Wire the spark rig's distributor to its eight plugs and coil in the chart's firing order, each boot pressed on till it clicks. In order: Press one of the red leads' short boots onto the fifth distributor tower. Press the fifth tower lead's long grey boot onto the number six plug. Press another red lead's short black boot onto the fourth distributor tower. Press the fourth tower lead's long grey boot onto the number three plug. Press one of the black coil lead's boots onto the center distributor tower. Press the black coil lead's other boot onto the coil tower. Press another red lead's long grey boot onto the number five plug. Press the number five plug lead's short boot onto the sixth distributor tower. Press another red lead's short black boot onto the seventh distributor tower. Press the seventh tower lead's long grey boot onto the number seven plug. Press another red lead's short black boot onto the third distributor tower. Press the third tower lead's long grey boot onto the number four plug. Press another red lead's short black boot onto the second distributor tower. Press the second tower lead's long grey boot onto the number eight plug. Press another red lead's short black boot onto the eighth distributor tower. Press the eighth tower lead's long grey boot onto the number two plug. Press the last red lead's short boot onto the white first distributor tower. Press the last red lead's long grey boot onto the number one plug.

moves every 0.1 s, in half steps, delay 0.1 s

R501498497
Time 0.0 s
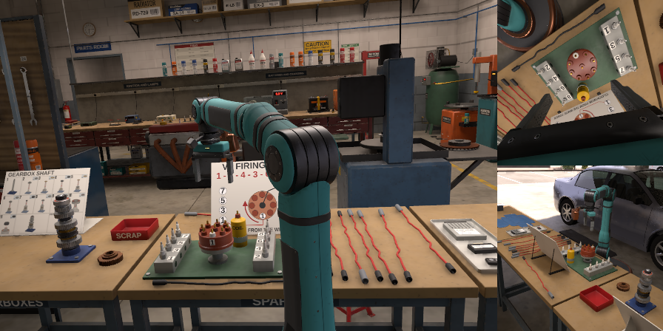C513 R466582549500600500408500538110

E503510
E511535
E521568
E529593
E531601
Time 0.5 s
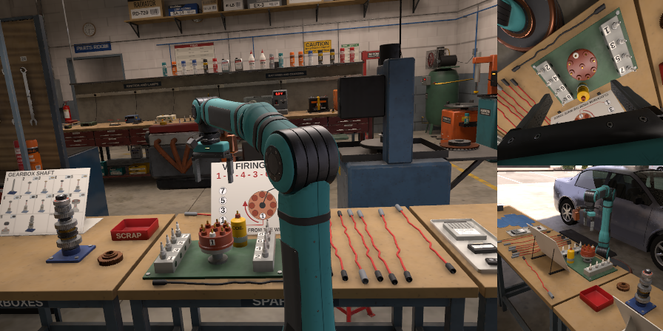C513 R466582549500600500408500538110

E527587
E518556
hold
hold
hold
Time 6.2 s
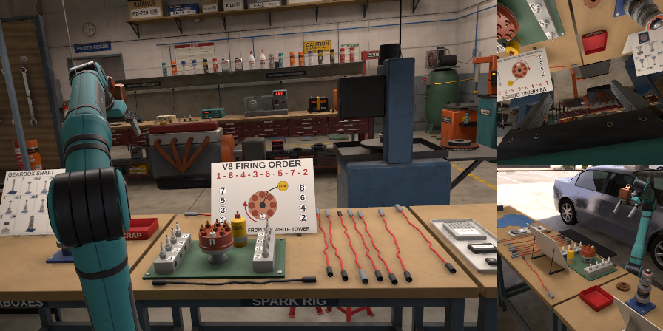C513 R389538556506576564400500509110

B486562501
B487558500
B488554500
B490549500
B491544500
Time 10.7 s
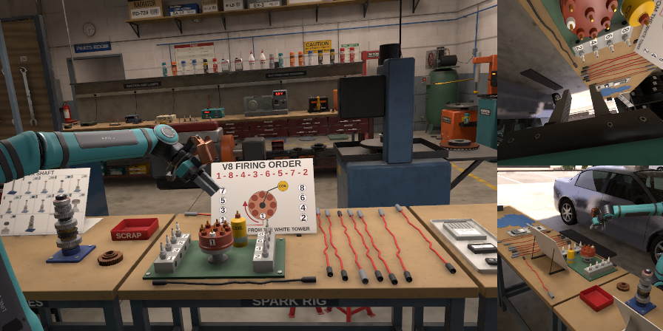C513 R471587532567571480529500596034

R616548467499548496500
R617550468497548497500
R616552467496546497500
R615552469496546498500
R614552470498546497500
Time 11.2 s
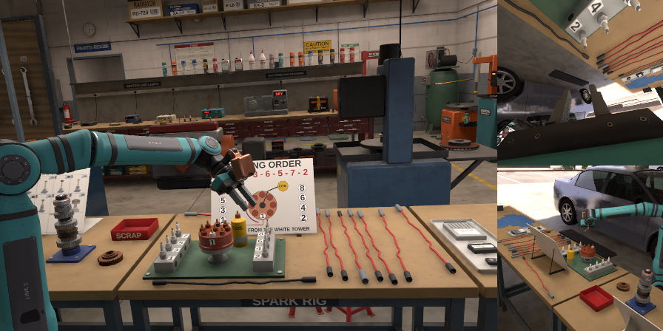C513 R498599525556570456561500579034

R611554470497548497500
R608554471497548497500
R606554471496546496500
R605552471497546498500
R601552473497546498500
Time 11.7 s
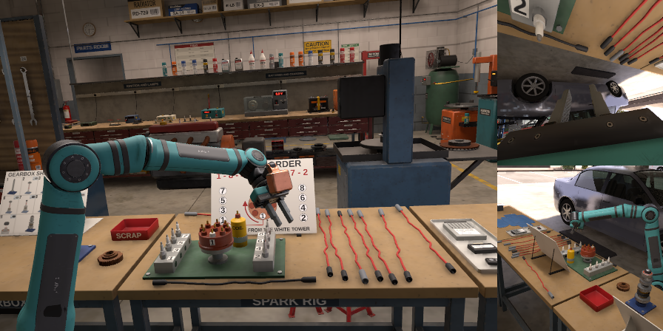C513 R523612518537569438586500552034

R600550473497546498500
R598548474496546498500
R596546476496546499500
R595546476496546499500
R590550478496544499500
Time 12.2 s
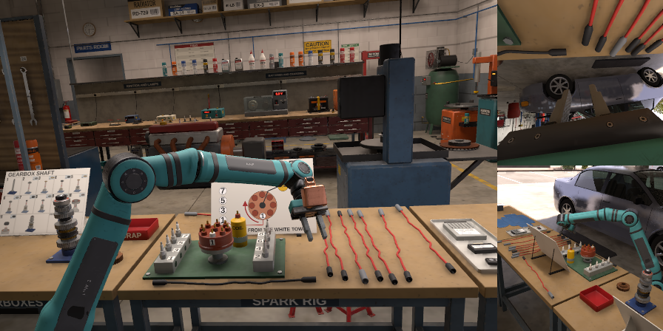C513 R546623513513567427599500517034

R579554481496538499500
R561554484498530500500
R538550490498520500500
R522544493498512500500
R508528497
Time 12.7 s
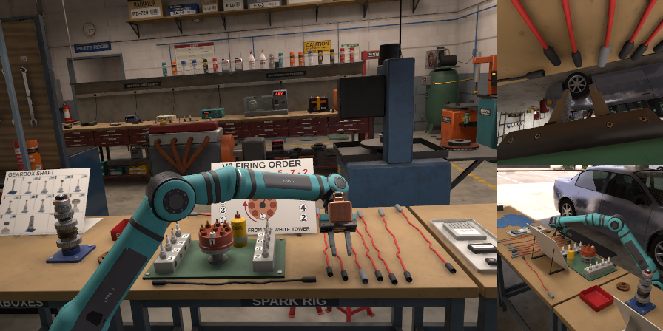C513 R561636509494566425600500492034

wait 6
R498496500
hold
hold
hold
R498518498502502498504
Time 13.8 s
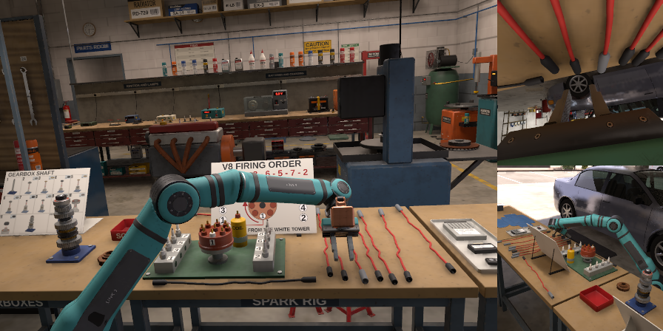C513 R562639509493565425600500491034

R498538500
R498552500
R498548500502500500500
R498540498
R498530498
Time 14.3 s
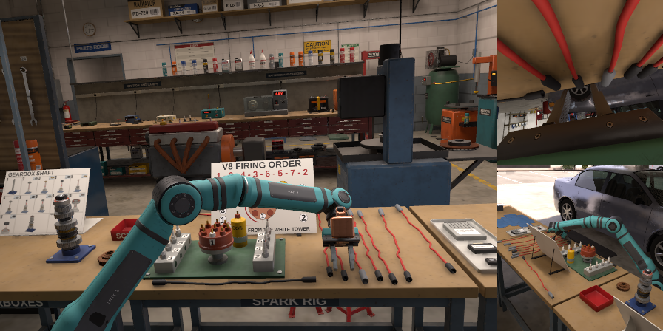C513 R562648509492566425599500490038

R498518500
hold
hold
R498496498500500500462
hold
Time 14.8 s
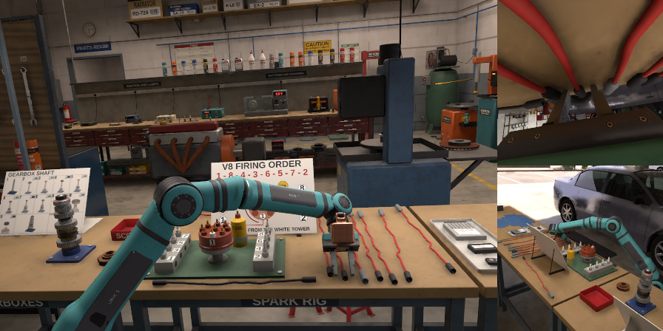C513 R562652510492566426599500490037

hold
hold
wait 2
R496476496502502500500
R491454491504502500500
R481434476510502497500
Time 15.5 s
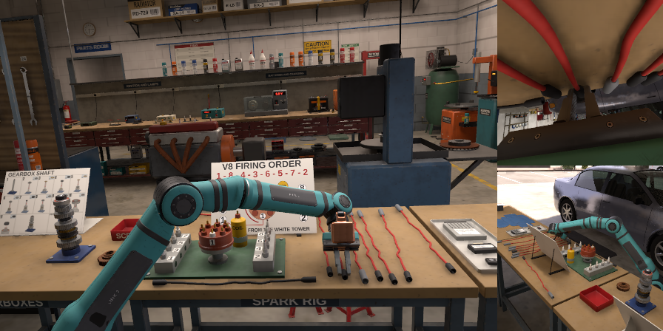C513 R562650509492567426599500489016

R470426461516502496500
R453428441524502497500
R439432426528504497500
R430436420532504496500
R427436418534504496500
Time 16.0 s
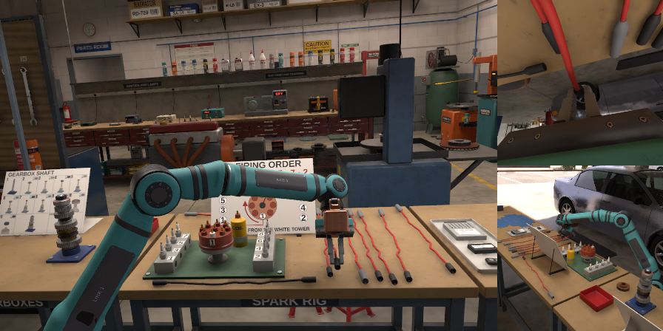C513 R553635498492577437599500487016

R425434423536504495500
R422432428534504495500
R416428435534502495500
R413426444534500495500
R406426456536500495500
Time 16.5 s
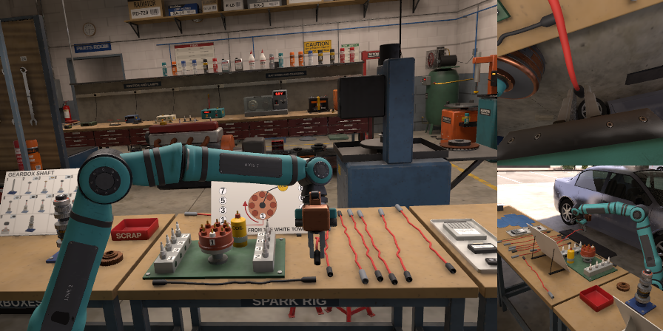C513 R536620481494591460599500485016

R400428469536500495500
R393430486537500492500
R389434501537498492500
R385438515538496494500
R385440527538496494500
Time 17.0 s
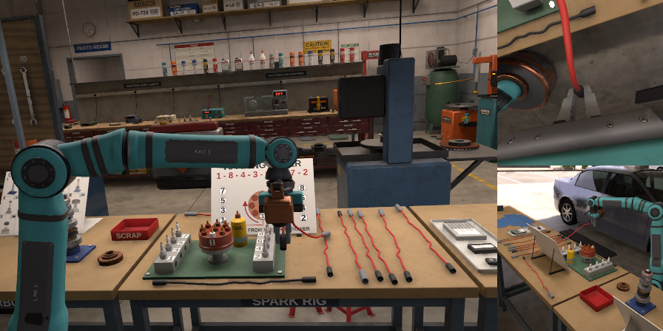C513 R513605477500599487599499486016

R385446541538498495500
R386452554537498493500
R395464573538498495500
R405476589536498495500
R419494605534500498500
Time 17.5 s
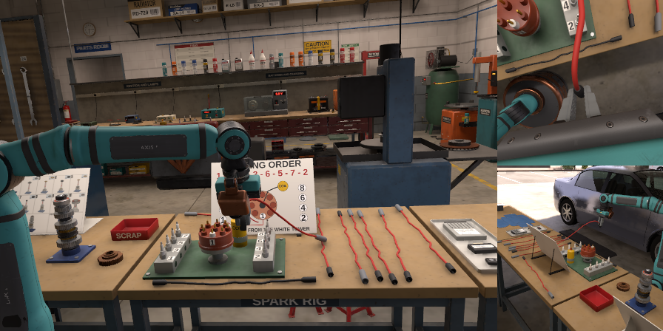C513 R488595489505599516599497487016

R430508616534502498500
R444518623532502498500
R452524624530502498500
R457528625530502498500
R462532627530504498500
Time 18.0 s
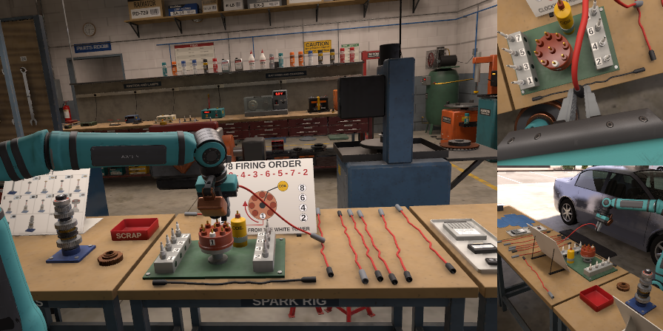C513 R474598515507592539599499485016

R465530629530504495500
R466526627530504495500
R466522623528504495500
R469520613526502498500
R475522596522502496500
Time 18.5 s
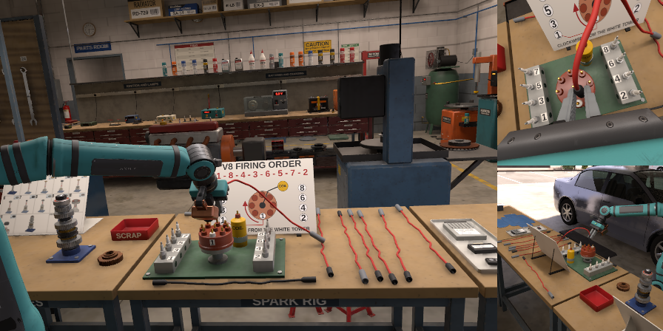C513 R466605544511581557598499482016

R483524574518502497500
R490526553
R495526536506500499500
R498516521
R498508509
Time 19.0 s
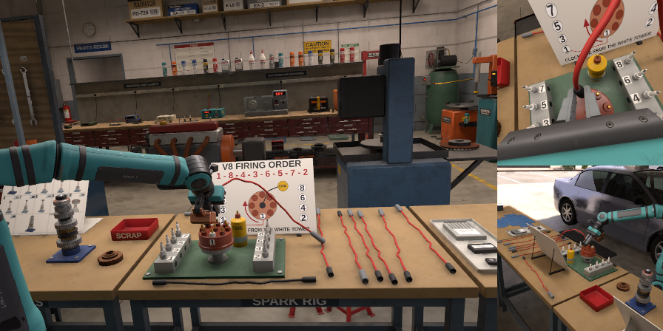C513 R464611558513575565598500481016

hold
hold
hold
hold
hold
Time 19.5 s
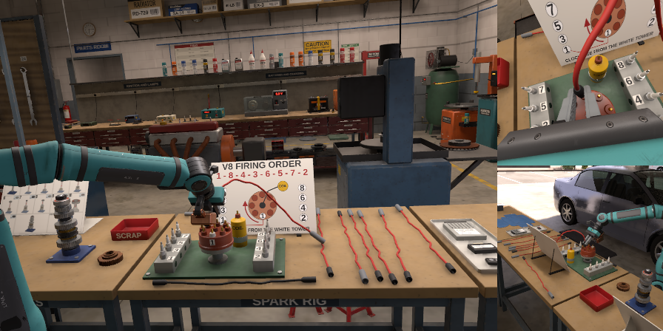C513 R463612559513575565598500481016

hold
R500498498
hold
hold
hold
R500502498502500500500
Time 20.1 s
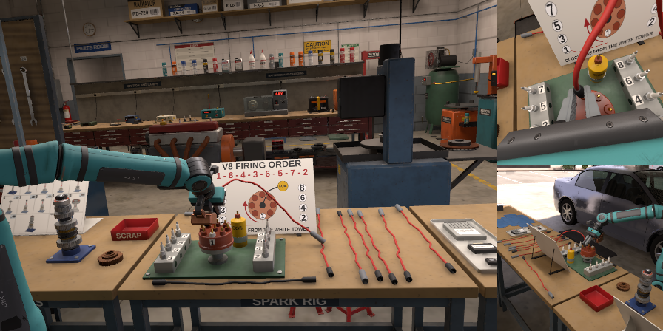C513 R464612559513575565598500481016

R500508500504500499500
R500516500
R500522500
R498526498
R498526498
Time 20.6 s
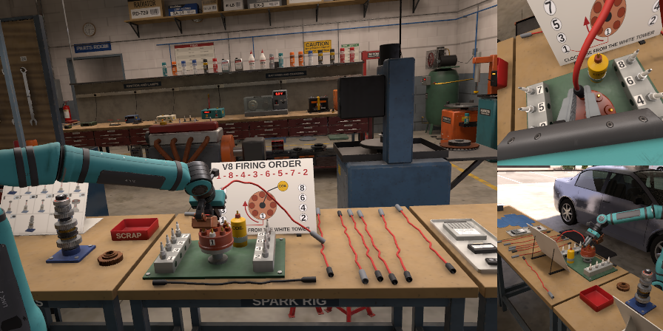C513 R464615559513574566598500481016

R498522498
hold
R498502498
R498496498
R498494498
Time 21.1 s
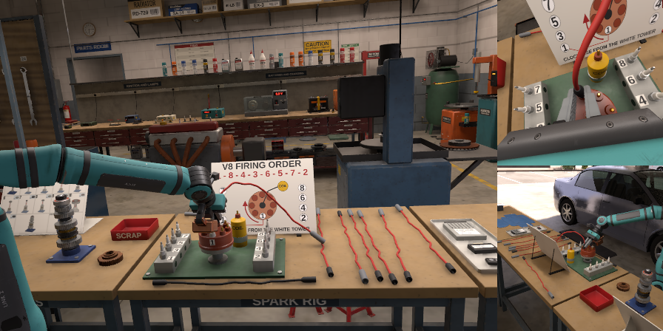C513 R464617559513573567598500481016

hold
hold
R498494498502500500510
R498494498502500500509
hold
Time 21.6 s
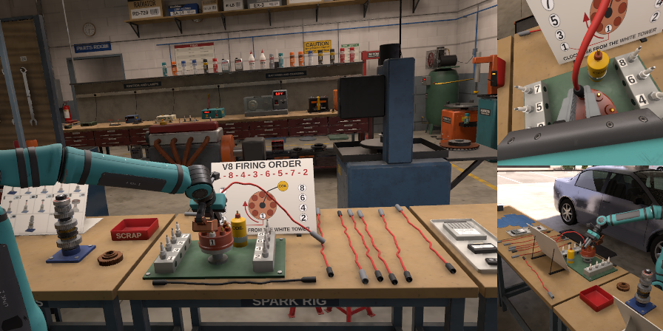C513 R464617559513574566598500481017

hold
R497494494
R495484487
R493472475
R492460467
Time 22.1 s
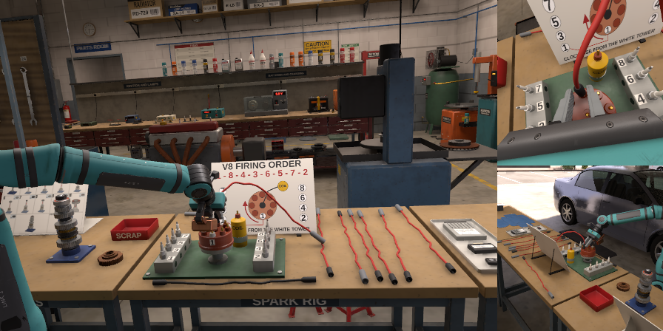C513 R464615557513574566598500481025

R494454460498496500500
R502450457494492501500
R515454461490482502500
R531464470486472502500
R546476479482466503513
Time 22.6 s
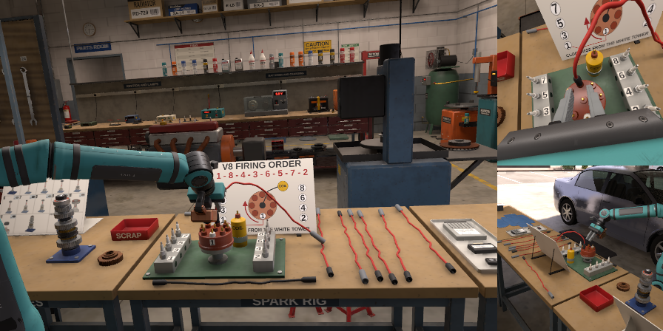C513 R465605549508576564599500488025

R555486487480462502500
R558492490480460501500
R560494489480460498500
R563494487480460496500
R567494484482460495500
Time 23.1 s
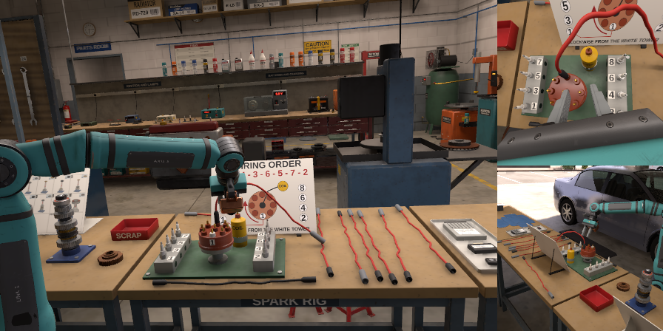C513 R478603546490585551598501518038

R569496484483460494500
R572496487481460493500
R573496492482460490500
R573500496483460488500
R573502501484462487500
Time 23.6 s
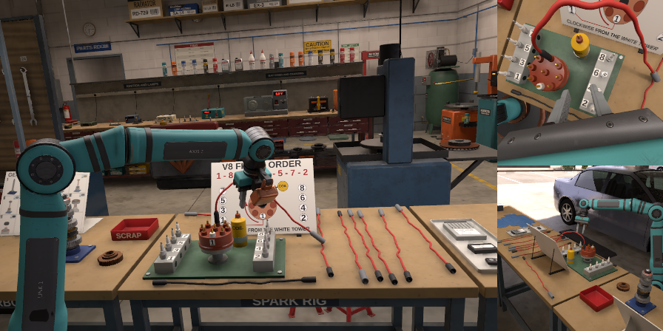C513 R494602543481592534588500548038

R572504508483462485500
R575504514484462484500
R573506520485462483500
R574508525486462483500
R572510529487462482500
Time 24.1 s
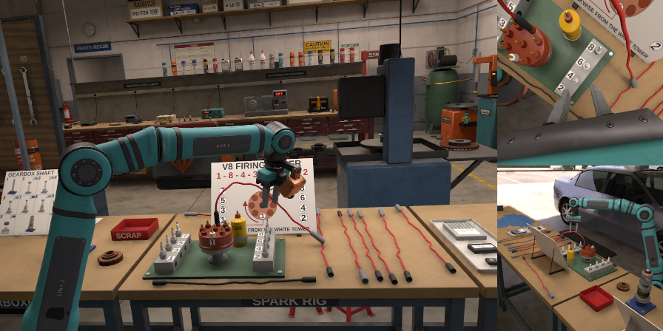C513 R512604546485597516569499572038

R573508534488462481500
R574508538488462482500
R572508540489462481500
R568508543490460480500
R563504542492460481500
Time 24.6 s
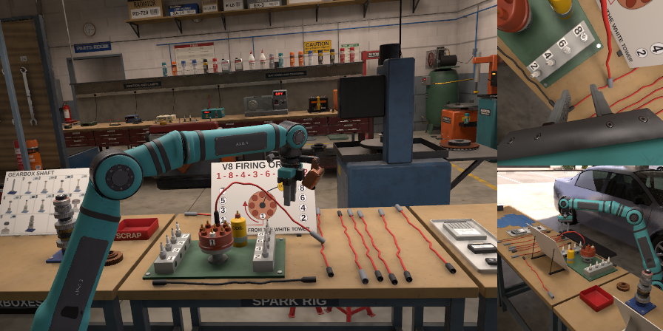C513 R529606554495600504544499590038

R560500541492460482500
R559500538494460483500
R555502538497460482500
R549510534498464484500
R541518528500468486500
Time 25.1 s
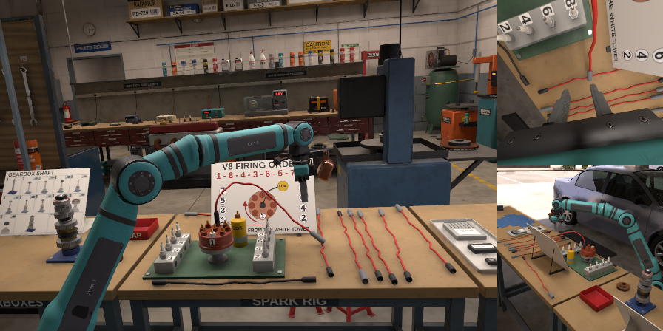C513 R543608564508600499513499599038

R530528521499476490500
R519534513500484492500
R508532508
hold
R498504500
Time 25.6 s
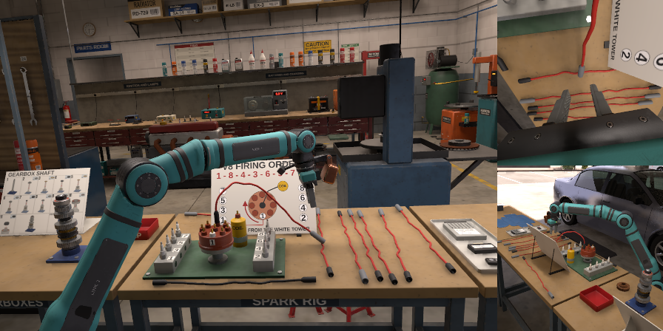C513 R549615568515599500498500600038

hold
hold
R500502500496504498500
R504512502490506496500
R508534504486510494500
R508558506484512494500
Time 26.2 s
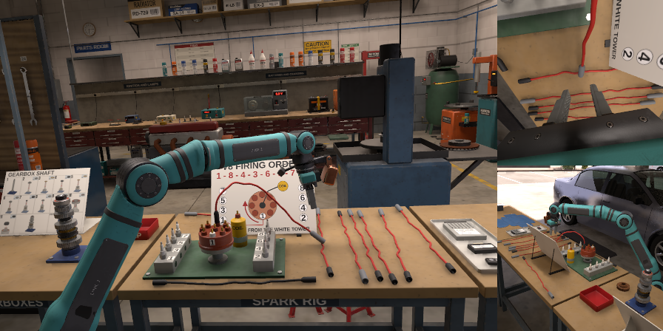C513 R549616568516599498500502600038

R506578504486510494500
R504588504488508496500
R502584500492506498500
R500572500
R498554500498502498500
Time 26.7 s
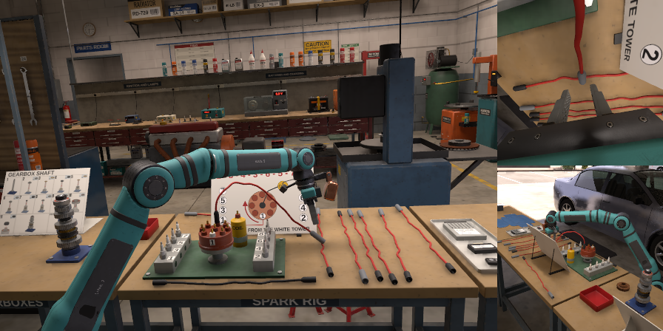C513 R551634569518597486508513599038

R498542500
R498534500
R498526500
R498516498
hold
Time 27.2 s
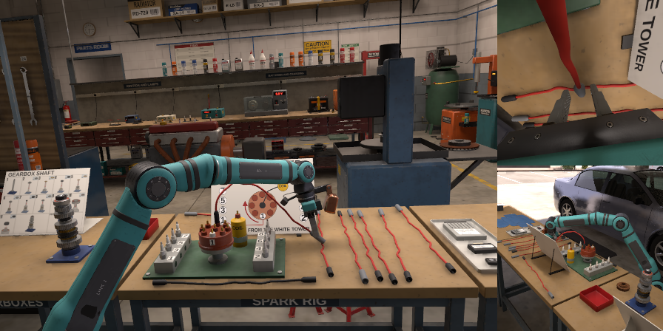C513 R551644569519597485509513599038

hold
R498496500500500500462
hold
hold
hold
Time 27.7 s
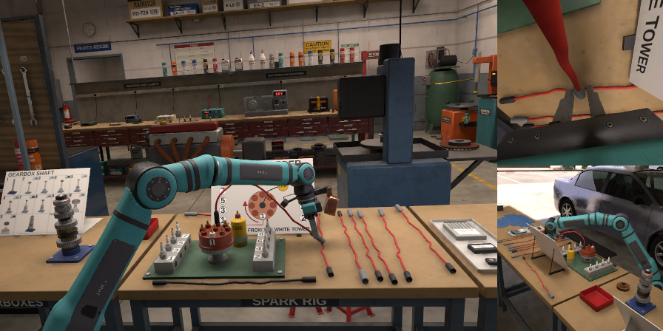C513 R551645569519597485508514599018

hold
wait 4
R498494498
hold
hold
hold
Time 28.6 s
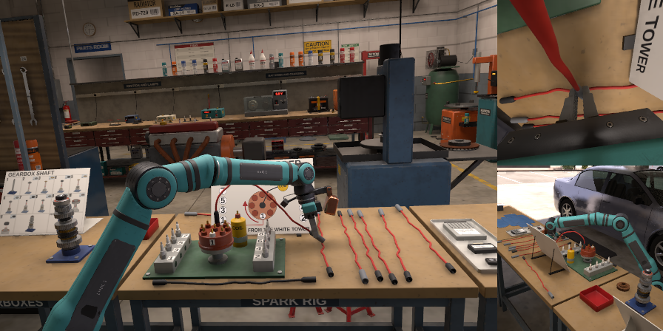C513 R552645569519597485508514599011

R496476498
R492456497502502504500
R479440494505508512500
R467442489508512519500
R452454487511518527500
R444464482512520533500
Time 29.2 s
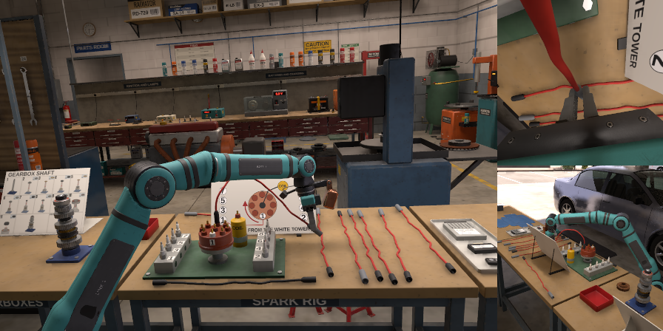C513 R549637568512598487512512599011

R437468481513522537500
R433464479515522538500
R429456480516522538500
R427450478517522537500
R426450478518522537500
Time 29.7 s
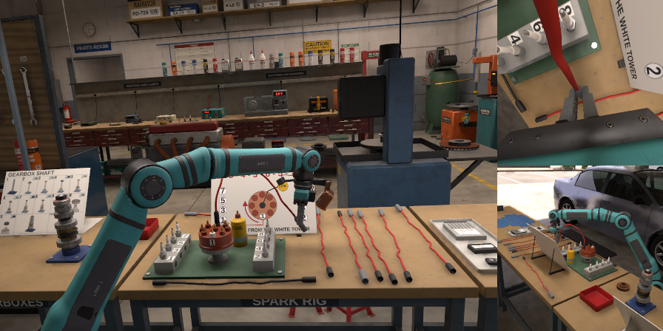C513 R535629564485599498526506596011

R425452479519522536500
R427456478519520538500
R431456481520520535500
R437458483519520536500
R441460485518518531500
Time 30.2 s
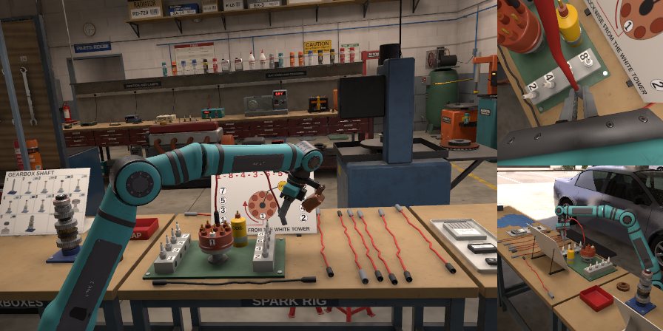C513 R519619560459590516540502591011

R447470488517514527500
R455482492515512521500
R466500496510508515500
R473512501505506509500
R483512503
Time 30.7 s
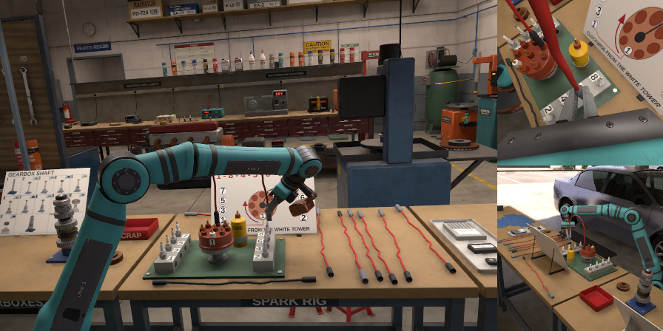C513 R508614558445577532550500586011

hold
R495498499
hold
hold
hold
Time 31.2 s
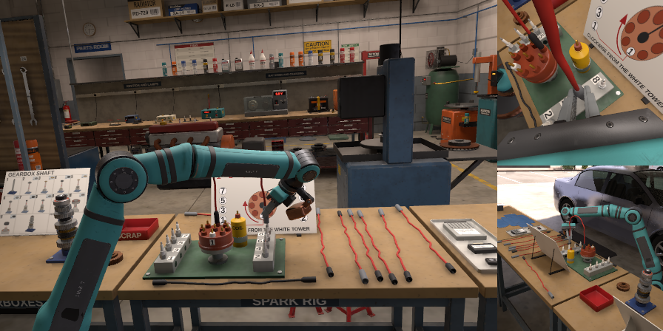C513 R506616558444576533551500586015

hold
R498504501503500501500
R498512501
R498522501
R497528499
R497534499
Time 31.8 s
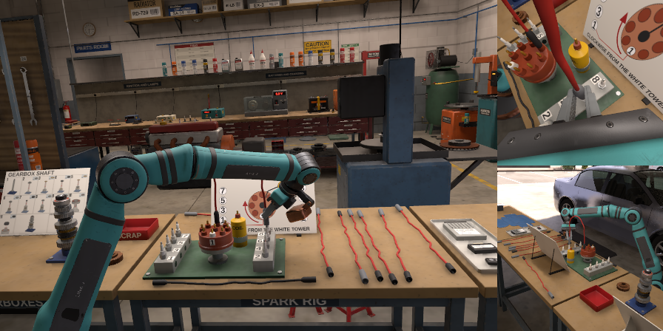C513 R506618558444576534551499586017

R497536499
R497534499
R499530498
R499522498
R499516498497500499500
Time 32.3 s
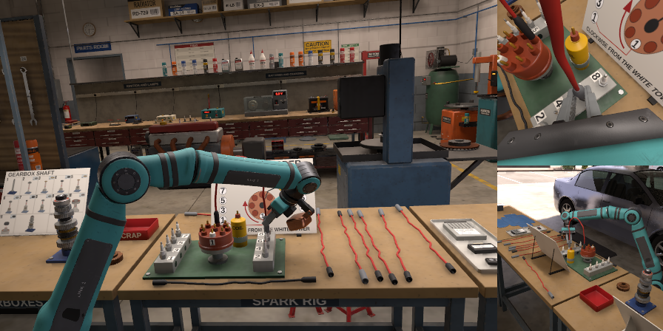C513 R506625558444575535551499586017

R497502499
R497494499
R497492499
hold
hold
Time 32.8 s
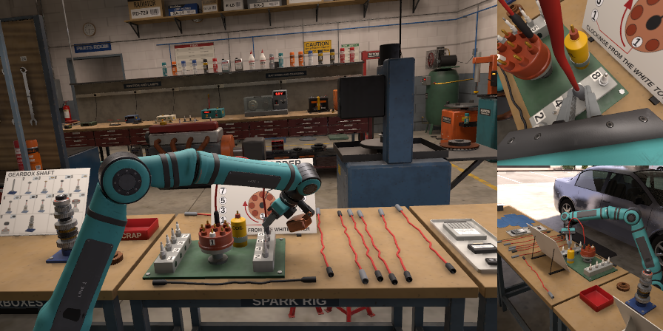C513 R506626559444576534551500586017

R499492498500500500510
hold
hold
R497498499
R501492497
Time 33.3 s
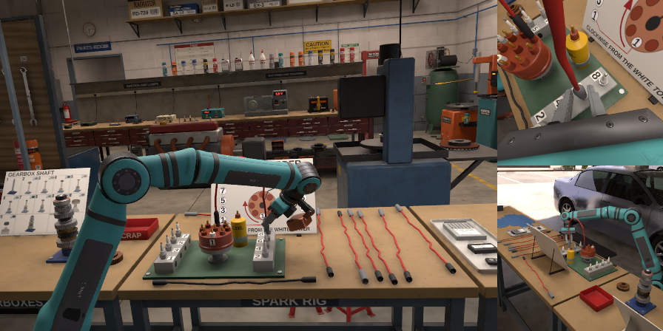C513 R506626558444576534551500586027

R508482493
R518470487
R526462482
R532456476499502498500
R539452472496506493500
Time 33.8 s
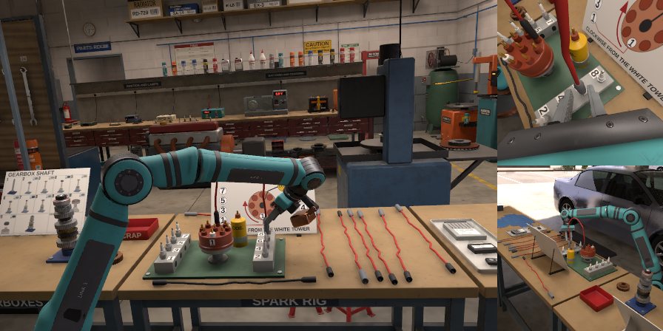C513 R510621556444576534552500586027

R541462471491512485500
R539480471486518478500
R535498473481522471500
R531508474478526472500
R529514476476526471511
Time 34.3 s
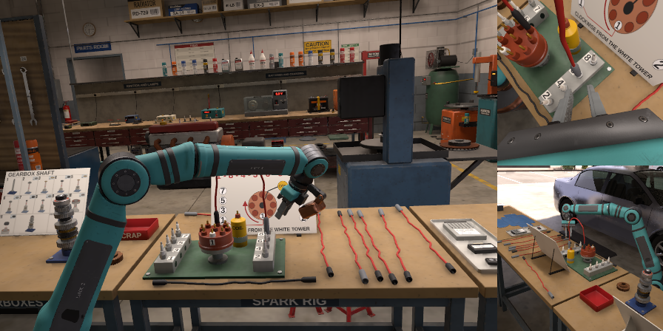C513 R519616550460586532561500579027

R531516475474528472500
R531514472472528471500
R534514469471526473500
R534512469470526474500
R535512469471526475500
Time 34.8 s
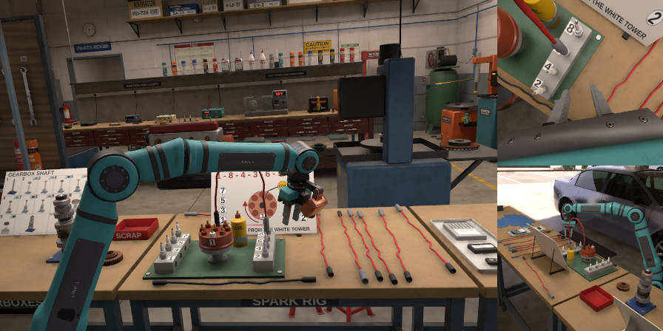C513 R527620544484597518577500564038

R533512468470526476500
R534512468468526479500
R532514466466526479500
R532514468465526481500
R528514465464526482500
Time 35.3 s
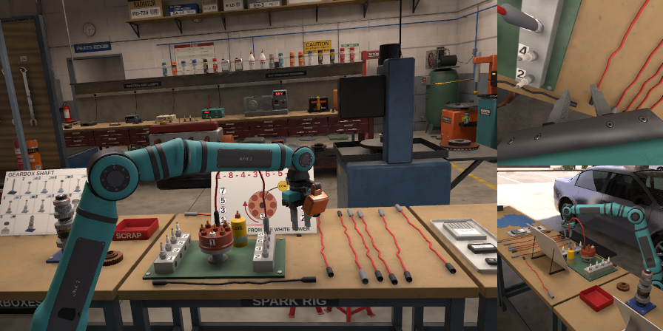C513 R535623537502600495588500547038

R529516465465528485500
R529518465465528486500
R529518464464526488500
R530516464463526489500
R529514461461526490500
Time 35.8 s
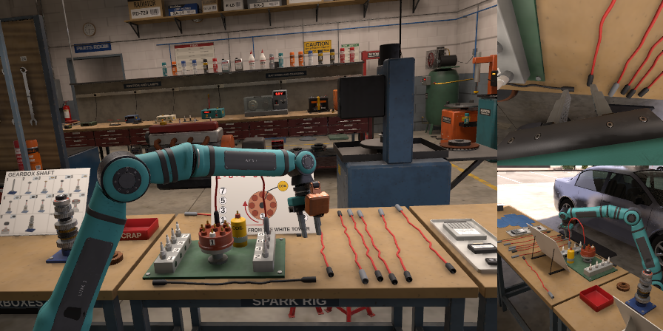C513 R543627529509594467596500527038

R528512462461526492500
R526508465462526494500
R524506466462526496500
R520508466462526497500
R519512469464524499500
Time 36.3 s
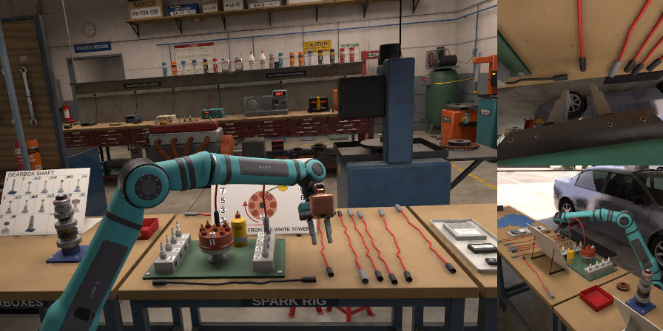C513 R549630521504580440600500506038

R513520475468522501500
R510528482476516500500
R506538488484510500500
R502532492492506500500
R498520496
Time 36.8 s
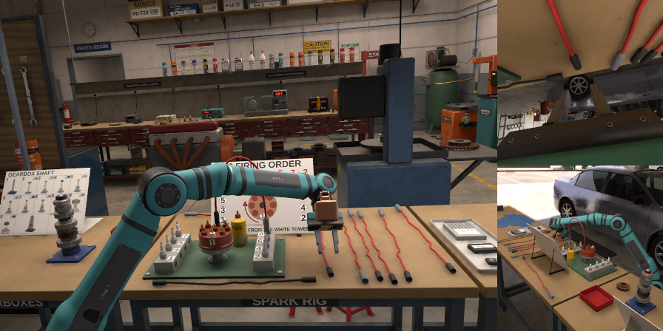C513 R552637516495567426600500493038

hold
hold
hold
hold
R500518498500496500500
R500538498502492500500
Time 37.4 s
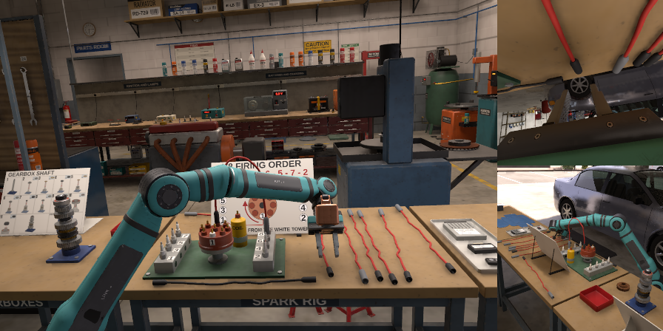C513 R552639516494566425600500492038

R500550498502490500500
R500548498
R498540498
R498532500500498500500
hold
